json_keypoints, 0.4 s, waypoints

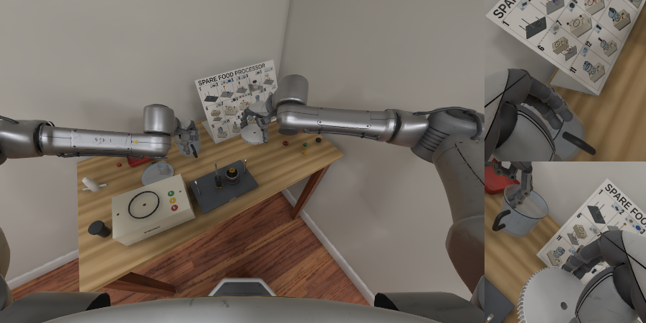R 639 -42 213, 2 0 -100, 76 65 2, 93, tips 10 -3 134, 25 106 136, 7 106 135, -11 46 60. L 638 203 150, 0 0 -100, -100 9 0, 58, tips 13 -14 134, 26 -88 136, 7 -88 136, -11 -43 71. Base. Head 0 52. Camera 133 2 685, 62 0 -79, 0 -100 0
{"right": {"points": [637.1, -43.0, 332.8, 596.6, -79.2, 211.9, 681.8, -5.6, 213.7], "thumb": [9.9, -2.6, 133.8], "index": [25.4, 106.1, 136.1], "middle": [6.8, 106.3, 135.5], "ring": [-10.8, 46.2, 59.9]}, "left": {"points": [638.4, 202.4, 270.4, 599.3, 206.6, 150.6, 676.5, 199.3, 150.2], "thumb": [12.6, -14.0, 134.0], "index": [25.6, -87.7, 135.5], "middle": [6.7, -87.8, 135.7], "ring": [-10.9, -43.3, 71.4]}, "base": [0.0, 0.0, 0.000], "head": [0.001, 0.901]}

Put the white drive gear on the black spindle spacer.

{"right": {"points": [636.7, -44.7, 332.9, 601.3, -75.1, 212.0, 675.9, -11.7, 213.8], "thumb": [7.9, 9.4, 134.8], "index": [25.5, 101.9, 137.1], "middle": [7.8, 99.3, 135.5], "ring": [-10.7, 46.1, 60.2]}, "left": {"points": [637.5, 201.9, 271.0, 598.3, 206.2, 151.1, 675.8, 198.8, 150.8], "thumb": [12.5, -14.5, 134.0], "index": [25.6, -87.8, 135.5], "ring": [-10.9, -43.8, 71.5]}, "base": [-10.0, -44.3, 0.110]}
